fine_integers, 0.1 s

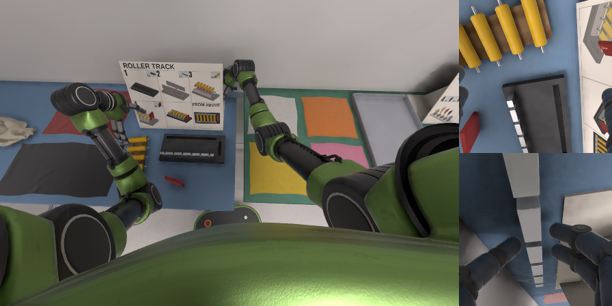R 773 -61 836, 6 50 -86, -98 21 5, 27, tips 0 -22 145, 12 22 146, -12 22 147. L 524 313 966, 0 0 -100, 90 -45 0, 126, tips 0 76 146, 12 -74 147, -12 -74 147. Base. Head -9 66. Camera 94 -8 1544, 40 -6 -91, -15 -99 0
77254,-6127,83631,-16960,21237,5121,2679,0,-2203,14529,1151,2172,14623,-1152,2199,14674,52429,31271,96607,26681,16525,-1,12610,0,7553,14568,1152,-7422,14677,-1151,-7396,14696,0,0,0,-1493,11488

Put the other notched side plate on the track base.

77446,-6297,83530,-16763,21376,5075,2730,0,-2231,14536,1152,2187,14617,-1151,2239,14645,52433,31260,96612,26673,16520,-4,12610,0,7546,14572,1151,-7413,14684,-1152,-7388,14702,2,0,-2,-1489,11487
